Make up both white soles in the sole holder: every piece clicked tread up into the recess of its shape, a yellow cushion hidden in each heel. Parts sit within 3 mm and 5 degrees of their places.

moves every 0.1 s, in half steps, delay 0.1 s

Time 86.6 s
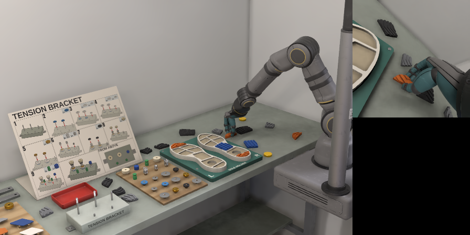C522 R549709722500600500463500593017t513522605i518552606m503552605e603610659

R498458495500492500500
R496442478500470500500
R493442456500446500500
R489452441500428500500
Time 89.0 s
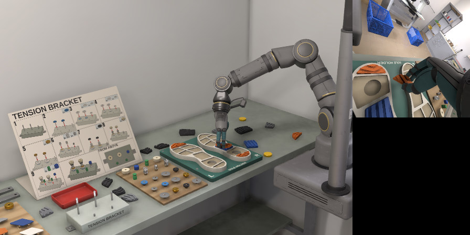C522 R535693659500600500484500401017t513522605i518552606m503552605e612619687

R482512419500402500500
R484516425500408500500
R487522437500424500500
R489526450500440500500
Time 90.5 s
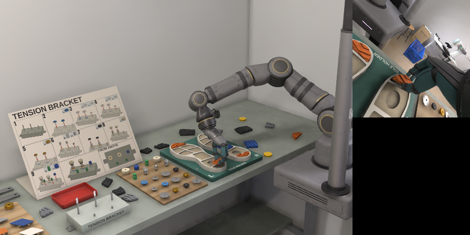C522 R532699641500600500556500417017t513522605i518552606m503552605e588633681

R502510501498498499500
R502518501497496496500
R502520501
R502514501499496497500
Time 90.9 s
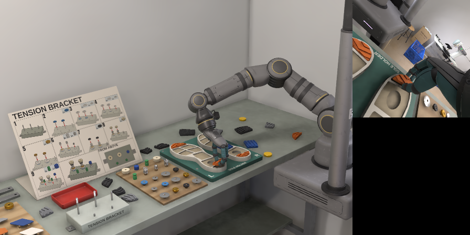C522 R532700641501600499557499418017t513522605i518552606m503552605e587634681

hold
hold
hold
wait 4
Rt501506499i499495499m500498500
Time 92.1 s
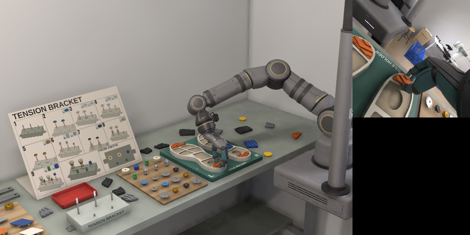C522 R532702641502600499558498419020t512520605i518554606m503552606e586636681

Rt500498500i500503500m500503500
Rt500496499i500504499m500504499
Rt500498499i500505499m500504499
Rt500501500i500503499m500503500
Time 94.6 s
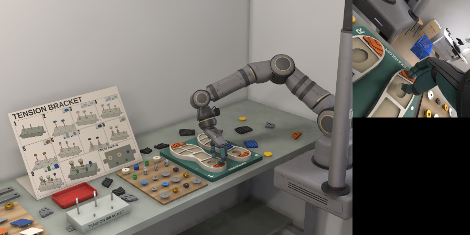C522 R530700647492599511558514419027t512520604i517560606m503560606e590631680

Ri500498499m501499499
R502498501i500496499
hold
hold
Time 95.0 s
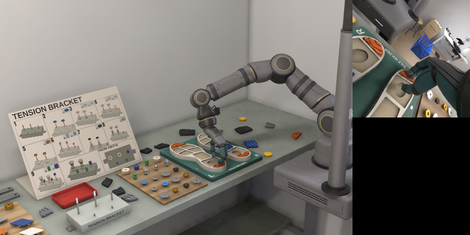C522 R530700647491599511558514419026t512520604i517560605m504559605e590630680

R513486509498504499500t500494500i500506500m500506500
R527474518498510499500t500489500i500511500m500511500
R555466537495518497500
R580466554493526496500
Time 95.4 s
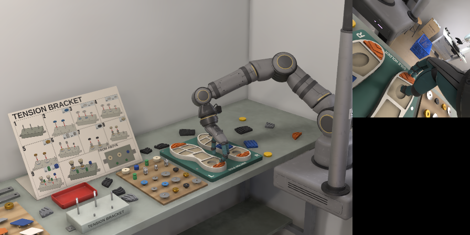C522 R532697648492599511555514418040t512514604i517566605m504566605e591629681

R605474571491536495500
R622482582489542495500
R633492587489544495500
R637502589487546494500
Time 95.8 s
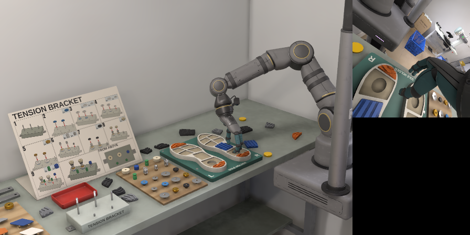C522 R547693658495600508540509409048t512509604i517570605m504570605e607620685

R630512584487542494500
R619520576489540495500
R593528560491532495500
R568534543493522496500
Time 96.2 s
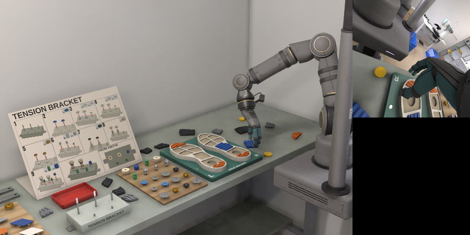C522 R567695671498600502518502402048t512509604i517570605m504570605e627613683

R540528527496512498500
R520516514498506499500
R508506506
hold
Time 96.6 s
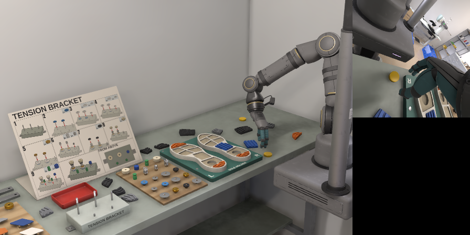C522 R574699675499600500510500401048t512509604i517570605m504570605e633612683

hold
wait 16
R513514496
R524528492498498499500
R534542490
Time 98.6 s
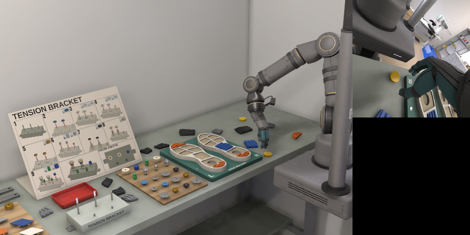C522 R575700675499600500510500401048t512509604i517570605m504570605e633612683

R534546495
R525546499
R513540500498500499500
R506528501
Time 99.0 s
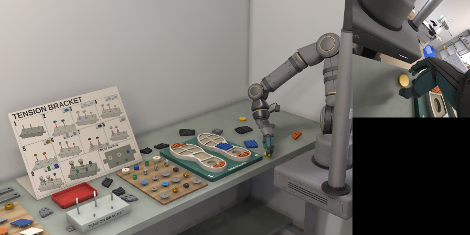C522 R579707674500600499511499401048t512509604i517570605m504570605e634614685

R502516501
hold
hold
hold
Rt500507500i500494500m500495500
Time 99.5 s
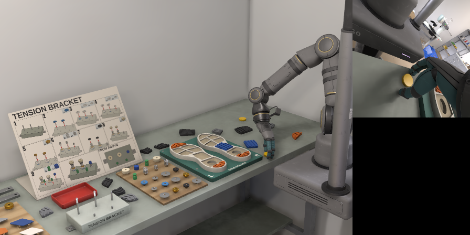C522 R580710674500600499511499401048t512509604i517570605m504570605e634615687

Rt500512500i500489500m500489500
R500500500t500513500i500488500m500488500
Rt501512500i500488500m500488500
Rt501511500i500495500
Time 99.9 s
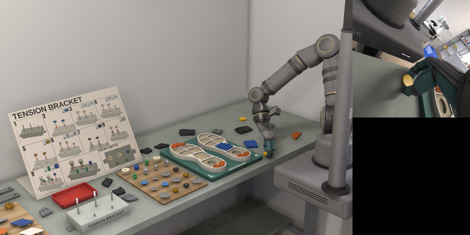C522 R580710674500600499511499401029t512517605i517559605m504559605e634615687

Rt501501500i500499500m499500500
Rt501505499i500498499m500500499
Rt501510497i500494498m500498498
Rt501511497
Rt501513497i500492498m500495499
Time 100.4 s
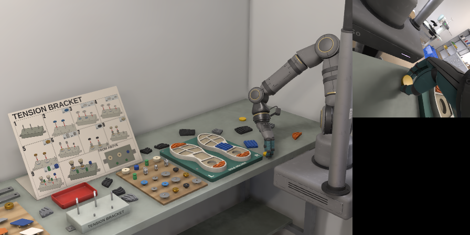C522 R580710674500600499511499401027t512517605i518557605m503558605e634615687

hold
hold
R500478500
R494456499500506500500
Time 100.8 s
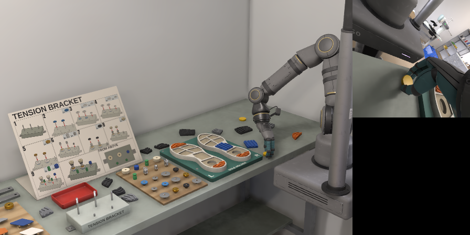C522 R580710674500600499511499401026t512518604i518556605m503557605e634615687

R469432495500524500500t500510498i499494499m500496499
R439422492500548500500t500509499i499495499m500497499
R406432486498572499500i500494499
R386448483497588501500t501511498i500493498m501496499
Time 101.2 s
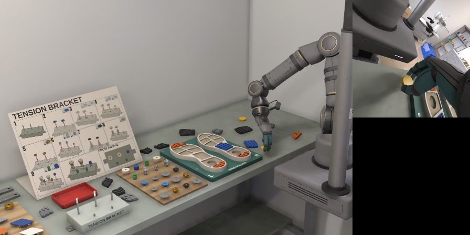C522 R576702673500600499501499400026t512518604i517556605m503557605e635611682

R379474482497594501500t501513497
R383492484499590502500
R403514487499574502500
R428526491499556502500t501511498m500495498
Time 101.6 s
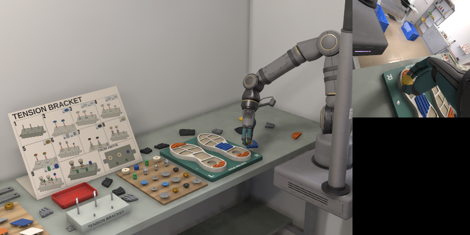C522 R559696670500600499456499410026t512518604i518556605m504557606e632609677

R458526494499536502500
hold
hold
Rt500509498i499495499m500497499
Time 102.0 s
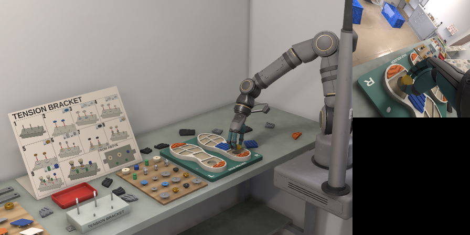C522 R550699669500600499435499424026t512518605i518556605m504557605e628609678

hold
hold
hold
hold
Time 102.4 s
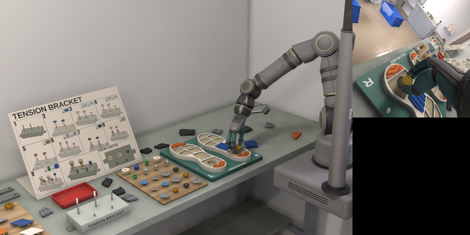C522 R549699669499600499435499424026t512518604i517557605m504557605e628609678

hold
R501512498
R502524496502498501500
R502526496
R501518498
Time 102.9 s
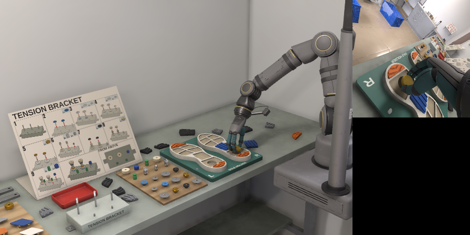C522 R549701669499600499435499424026t512518604i517557605m504557605e628610679

R502508501
hold
hold
R500500500
hold
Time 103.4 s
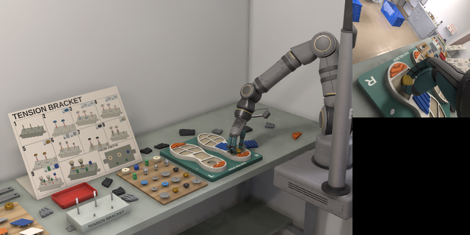C522 R550703668499600500435499424026t512518604i517557605m504557605e627611680

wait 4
Rt500504499i500497499m500498499
Rt500501500i500499500m500499500
Rt500499500i500501500m500501500
Rt500499500i500502500m500502500
Rt500498500i500503500m500503500
Rt500497500i500503500m500503500
Rt500497500i500505500m500505500
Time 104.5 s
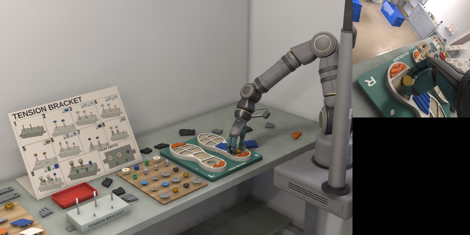C522 R550703668499600500435499424030t512516604i517559605m503559605e627611680

Rt501499500i500505500
Ri500503500
hold
R500494500505500494500t500501500
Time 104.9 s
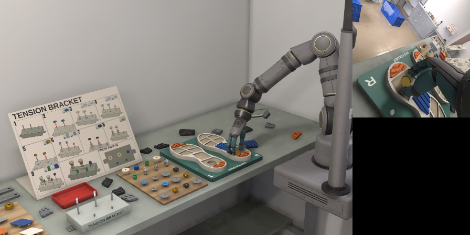C522 R550703668499600500435499424037t512514604i517564606m503564605e627611680

R500484500513500487500
R501476503520500483500
R508476511520500483500
R516484522513500487500
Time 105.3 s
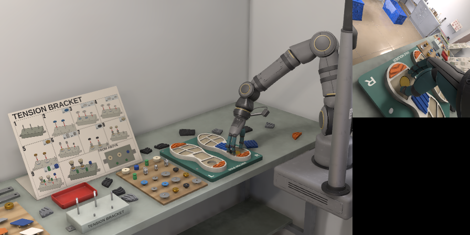C522 R550702668504600505435506424037t513515604i517564606m503564605e626609676

R524494532
R522506531
R516516522
R508520511
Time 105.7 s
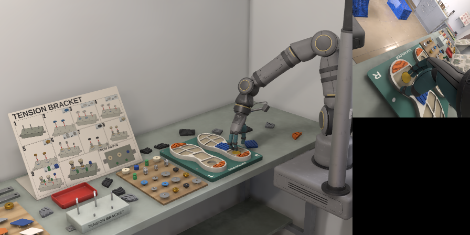C522 R553700672509599511436514425037t513515604i517564606m503564605e626607672

R504518504
R501512503
hold
hold
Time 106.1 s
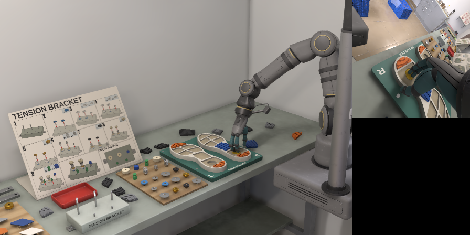C522 R554703673510599510436514425037t513515604i517564605m503564605e625608674

R501504503
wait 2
R499486502t500495500i500507500m500506500
R494468504500502500500t500491500i501513500m500512500
R466456510496508504500t500491500i501513500
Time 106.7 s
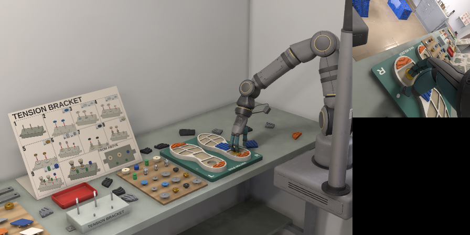C522 R554702674509599510436514424041t512513605i518567606m503567605e626608674

R436454517491516509500i500505500m500505500
R408466523487522512500i500499500
R397480526487524513500m500499500
R407496525489522512500m500499500
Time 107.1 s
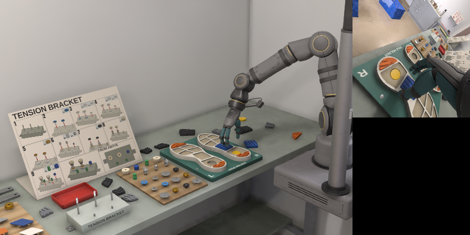C522 R544696676506600505430508429056t512505605i518574606m503575605e624608675

R426508519492518512500
R453510512495512509500
R477508506497506505500
hold
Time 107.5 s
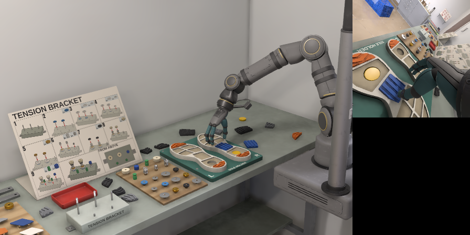C522 R532696678501600501423501436056t512505604i518574606m503574605e618613682

hold
hold
hold
B500505500
B501513500
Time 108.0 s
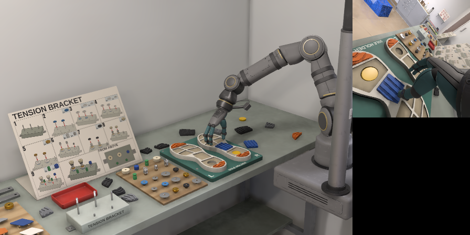C522 R532697678501600500423501436056t512505604i518574606m503574605e618614683

B502524500
B504534500
B504543500
B505551501
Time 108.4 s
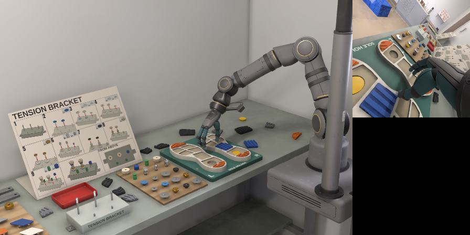C522 R524697673500600500423500436056t512505604i518574606m503574605e611614678

B505558501
B506565500
R497500501 B507570500
B507573500
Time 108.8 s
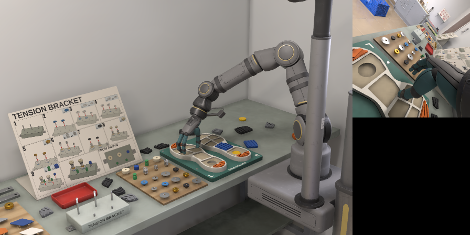C522 R504697659500600500423500436056t512505604i518574606m503574605e593614666

B507575501
B507576501
B507575501
B507572500
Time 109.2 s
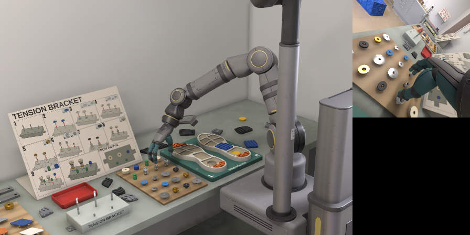C522 R478697642501600500423501436056t512505604i518574606m503574605e568614649

B506568500
B506562500
B505556500
B505548500
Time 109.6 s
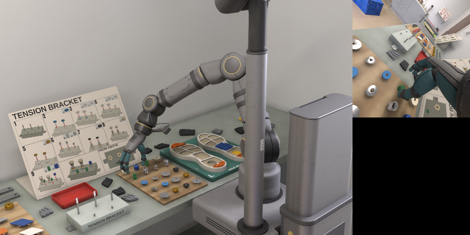C522 R456697627501600500423501436056t512505604i518574606m503574605e545614634

B504540500
B503530500
B501521500
hold
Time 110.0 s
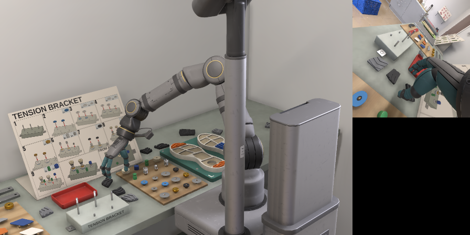C522 R444697619501600500423501436056t512505604i518574606m503574605e531614625

hold
hold
hold
hold
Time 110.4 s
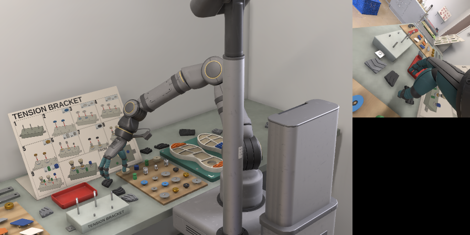C522 R443697619500600500423500436056t512505604i518574606m503574605e529614623

hold
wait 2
R505518489500502500500
R510536476499502502500
R516554468
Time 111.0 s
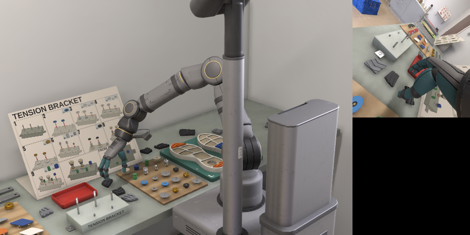C522 R443698618500600500423501436056t512505604i518574606m503574605e529614623

R517560471
R514558480
R508550488
R504534496
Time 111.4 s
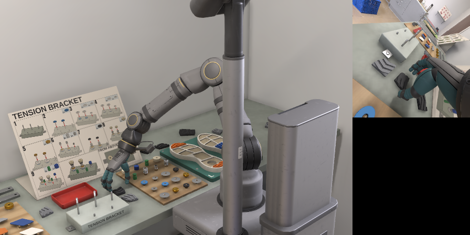C522 R445707613500600500423500437056t512505604i518574606m503574605e529616625

hold
hold
hold
R499498502t500503500i500498500m500497500
R499496502t500508500i500492500m500491500
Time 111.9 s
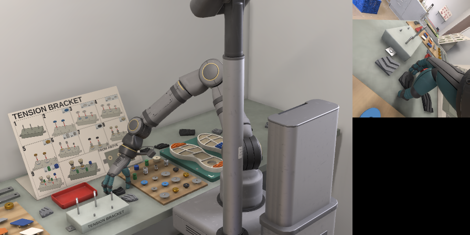C522 R446710613500600500423500437056t512505604i518574606m503574605e528617627

Rt500512500i500489500m500488500
Rt500511500i500489500m500488500
Rt500510500i500488500m500488500
R502498501t500498500i500494500m500499500
